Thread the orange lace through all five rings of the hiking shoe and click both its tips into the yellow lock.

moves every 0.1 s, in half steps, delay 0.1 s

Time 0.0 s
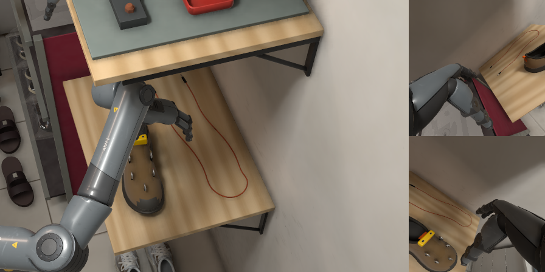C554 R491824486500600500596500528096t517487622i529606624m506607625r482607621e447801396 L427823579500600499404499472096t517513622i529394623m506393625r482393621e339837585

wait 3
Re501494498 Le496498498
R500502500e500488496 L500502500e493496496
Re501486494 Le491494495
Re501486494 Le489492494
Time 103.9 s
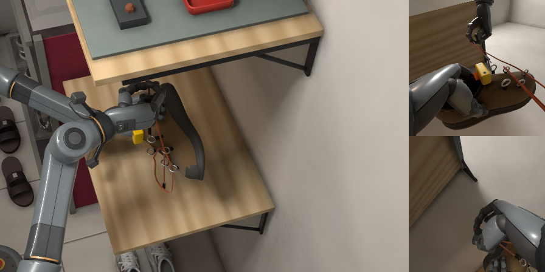C554 R486778484523509597597500477000t517539607i524549608m506545564r486543556e428816368 L489835500600505493495600499058t517491624i527419625m506414625r484412621e366846548

Li500527494r494506500
Li500527494r494506500
Li500527494r494506500
Li500527494r494506500
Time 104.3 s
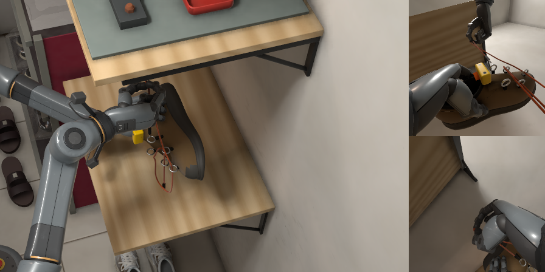C554 R486778484523509597597501477000t517539607i524549608m506545564r486543556e428816368 L489835500600505493495600499058t517491624i527419625m506414625r484412621e366846548

Li500527494r494506500
Li500527494r494506500
Li500527494r494506500
Li500527494r494506500
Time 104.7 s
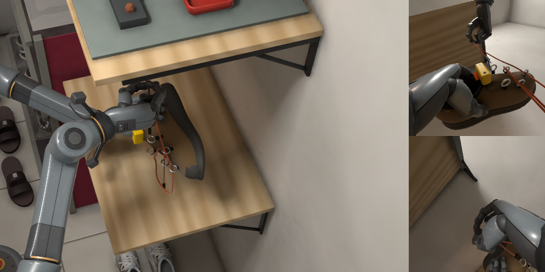C554 R486778484523509597597500477000t517539607i524549608m506545564r486543556e428816368 L489835500600505493495600499058t517491624i527419625m506414625r484412621e366846548

Li500527494r494506500
Lt506449484i500527494r494506500
Li500527494r494506500
Li500527494r494506500
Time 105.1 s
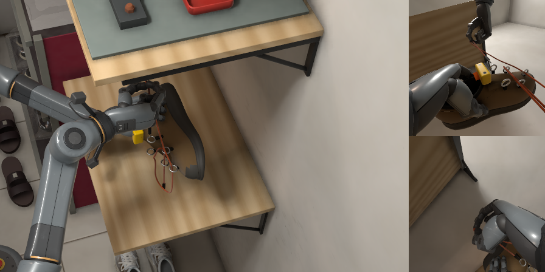C554 R486778484523509597597500477000t517539607i524549608m506545564r486543556e428816368 L489835500600505493495600499058t517491624i527419625m506414625r484412621e366846548

Li500527494r494506500
Li500527494r494506500
Li500527494r494506500
Li500527494r494506500
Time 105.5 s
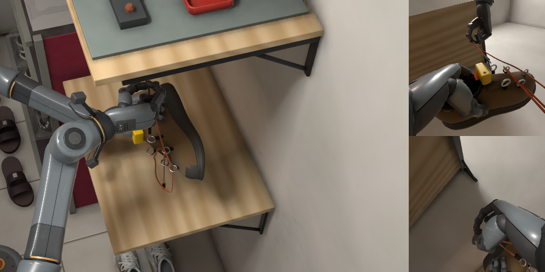C554 R486778484523509597597500477000t517539607i524549608m506545564r486543556e428816368 L489835500600505493495600499058t517491624i527419625m506414625r484412621e366846548

Li500527494r494506500
Li500527494r494506500
R500498500 Li500527494r494506500
R501498503 Li500527494r494506500
R501500503 Li500527494r494506500
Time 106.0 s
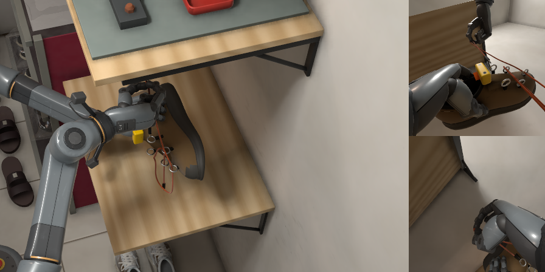C554 R486777484523509597597500477000t517539607i524549608m506545564r486543556e428816368 L489835500600505493495600499058t517491624i527419625m506414625r484412621e366846548

R501500503 Li500527494r494506500
Li500527494r494506500
Li500527494r494506500
Li500527494r494506500
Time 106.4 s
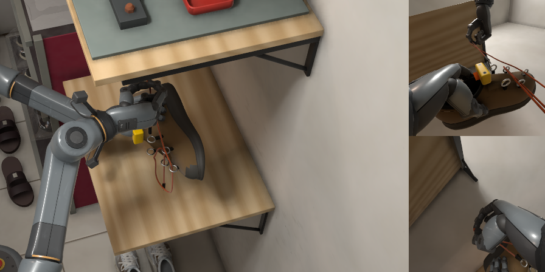C554 R486778484523509597597501477000t517539607i524549608m506545564r486543556e428816368 L489835500600505493495600499058t517491624i527419625m506414625r484412621e366846548

Li500527494r494506500
Li500527494r494506500
Li500527494r494506500
Li500527494r494506500
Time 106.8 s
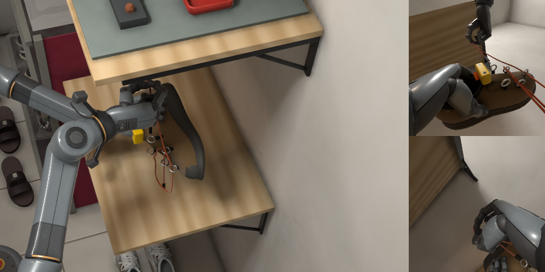C554 R486778484523509597597501477000t517539607i524549608m506545564r486543556e428816368 L489835500600505493495600499058t517491624i527419625m506414625r484412621e366846548

Li500527494r494506500
Li500527494r494506500
R498502499 Li500527494r494506500
R498506499 Li500527494r494506500
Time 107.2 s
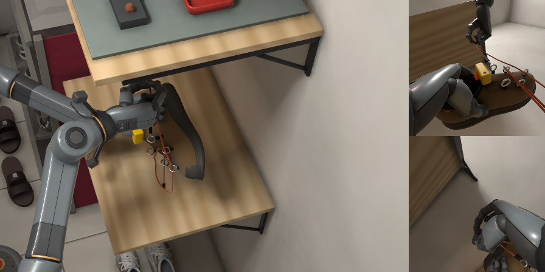C554 R486778484523509597597500477000t517539607i524549608m506545564r486543556e428816368 L489835500600505493495600499058t517491624i527419625m506414625r484412621e366846548

R499510502 Li500527494r494506500
R499516502 Li500527494r494506500
R500522500 Lt507449484i500527494r494506500
R498526499 Li500527494r494506500
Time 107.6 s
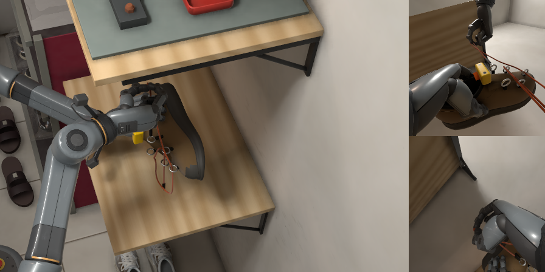C554 R487782484523509597597501477000t517539607i524549608m506545564r486543556e427819368 L489835500600505493495600499058t517491624i527419625m506414625r484412621e366846548

R497526501501500498500e489516498 Li500527494r494506500
R497528501e488520500 Li500527494r494506500
R497528501e485536509 Li500527494r494506500
R497528501e482542512 Li500527494r494506500
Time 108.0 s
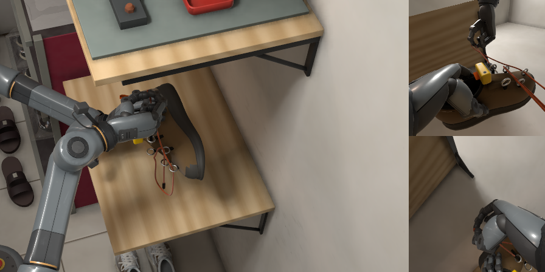C554 R486788484523509597597500477000t517539607i524549608m506545564r486543556e424824369 L489835500600505493495600499058t518491624i527419625m506415625r484412621e366845548

R498526499e484530506 Li500527494r494506500
R498526499 Li500527494r494506500
R498528499 Li500527494r494506500
R497526501 Li500527494r494506500
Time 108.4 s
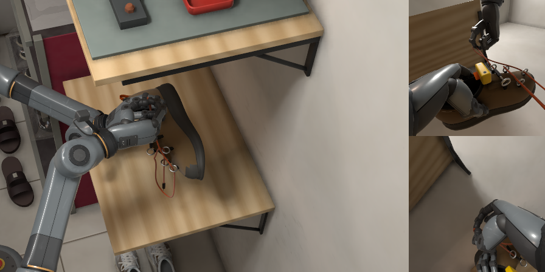C554 R486794484524509597597500476000t517539607i524549608m506545564r486543556e421830370 L489835500600505493495600499058t518491624i527419625m506415625r484412621e366845548

R497528501 Li500527494r494506500
R498526499 Lt505449484i500527494r494506500
R498526499 Li500527494r494506500
R498526499 Li500527494r494506500
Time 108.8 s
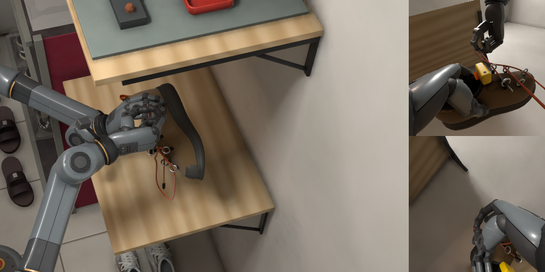C554 R486800484523509597597500476000t517539607i524549608m506545564r486543556e418834370 L489835500600505493495600499058t518491624i527419625m506415625r484412621e366845548

R498528499 Li500527494r494506500
R497526501 Li500527494r494506500
R497526501e488512500 Li500527494r494506500
R499522502499500502500 L498492499i500527494r494506500
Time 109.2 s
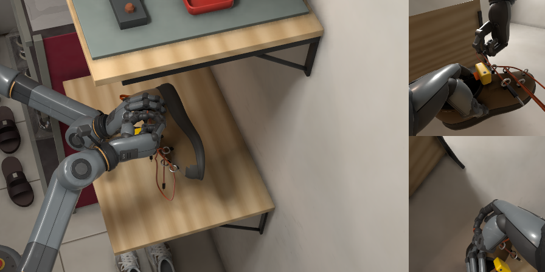C554 R486806484524509597597500476000t517539607i524549608m506545564r486543556e415837370 L489835500600505493495600499058t518491624i527419625m506415625r484412621e366845548

R500514500496502502500 L498486499i500527494r494506500
R498504499492504502500 L498478499i500527494r494506500
R498492499489504502500 L497470501501500498500i500527494r494506500
R498486499488506504500 L499464502i500527494r494506500
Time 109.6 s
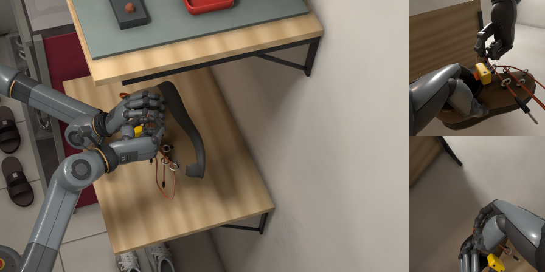C554 R487808484526514596597500474000t517539607i524549608m506545564r486543556e416835370 L489831499600505493495600499058t518491624i527419625m506415625r484412621e366845549

R498484499485506505500 L500462500i500527494r494506500
R499482502485506505500 L498462499i500527494r494506500e497502501
R500482500485508505500e529464503 L498462499i500527494r494506500e497502501
R498482499485508505500 L497462501i500527494r494506500e499498502
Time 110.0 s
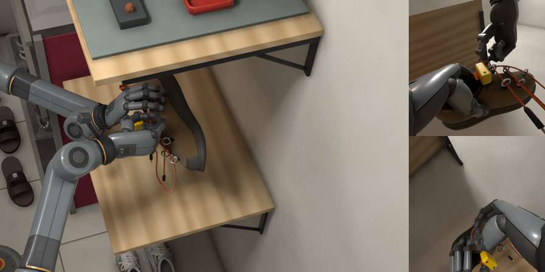C554 R487805484530525592595501469000t517539607i524549608m506545564r486543556e422828370 L489823499600505493495600499058t518491624i527419625m506415625r484412621e366845549

R498484499486506503500 L497464501i500527494r494506500e501496503
R498486499489504502500 L499472502500502500500i500527494r494506500e501498503
R498490499492502502500 L500480500i500527494r494506500e501498503
R499494502494502501500 L498486499i500527494r494506500e502498501
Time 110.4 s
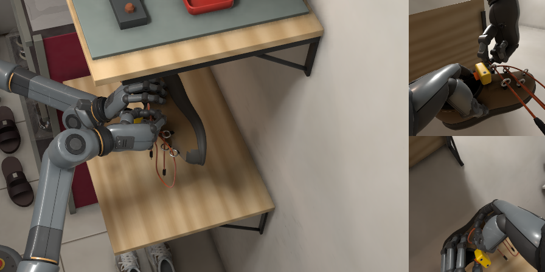C554 R487802484532533589594500466000t517539607i524549608m506545564r486543556e426823371 L490818500600506492494600500058t518491624i527419625m506415625r484412621e366844550

Li500527494r494506500
R498498499 Li500527494r494506500
Li500527494r494506500
Li500527494r494506500
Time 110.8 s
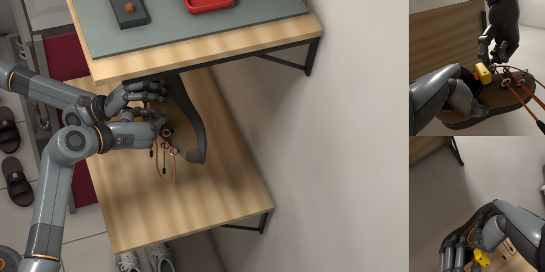C554 R487802484533534588594500465000t517539607i524549608m506545564r486543556e427823372 L489817500600506492494600500058t518491624i527419625m506415625r484412621e366844550

Li500527494r494506500
Li500527494r494506500
Li500527494r494506500
Li500527494r494506500
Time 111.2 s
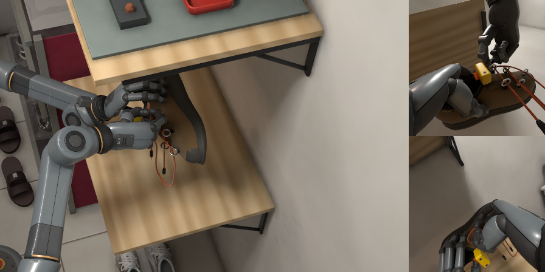C554 R487802484533534588594500465000t517539607i524549608m506545564r486543556e427823372 L489817500600506492494600500058t518491624i527419625m506415625r484412621e366844550

Li500527494r494506500
Li500527494r494506500
Li500527494r494506500
Li500527494r494506500
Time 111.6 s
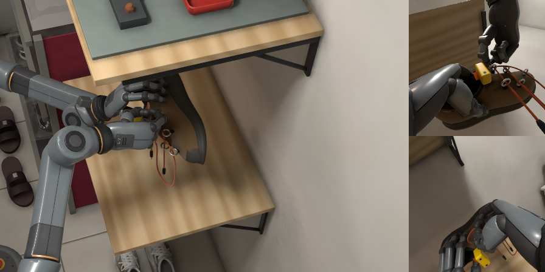C554 R487802484533534588594500465000t517539607i524549608m506545564r486543556e427823372 L489817499600506492494600500058t518491624i527419625m506415625r484412621e366844550

Rt501505497i500496497r500500501 Li500527494r494506500
Rt501496500i501507500m500499505r500499504 Lt505449484i500527494r494506500
Rt500486502i502519501m500498508r500497507 Li500527494r494506500
Rt500482502i502522501m500500507r500499506 Li500527494r494506500
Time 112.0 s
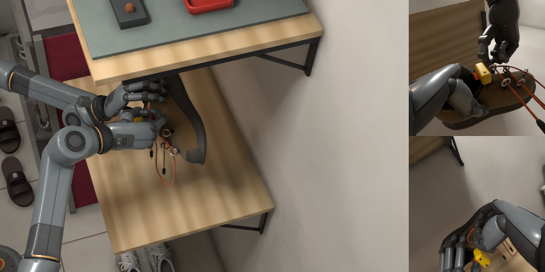C554 R487802484533534588594500465000t517536607i525555608m506544568r487541560e427823372 L489817499600506492494600500058t517491624i527419625m506414625r484412621e366844550

Rt500483502i502518501m500500506r500500506 Li500527494r494506500
Rt500491500i501508500m500500504r500500505 Li500527494r494506500
Rt500497499 Li500527494r494506500
Rm500500502 Li500527494r494506500
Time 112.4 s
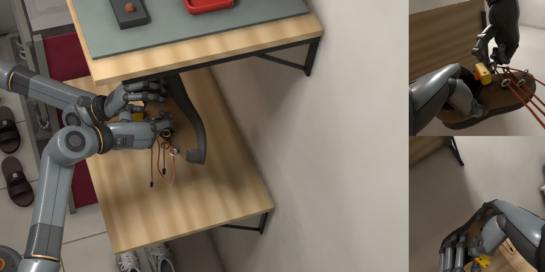C554 R487802484533534588594500465021t517520608i526572609m506543574r487541567e427823372 L489817499600506492494600500058t517491624i527419625m506414625r484412621e366844550

Rt500501499 Li500527494r494506500
R497498498 Li500527494r494506500
R498498496 Li500527494r494506500
R496498495 Li500527494r494506500
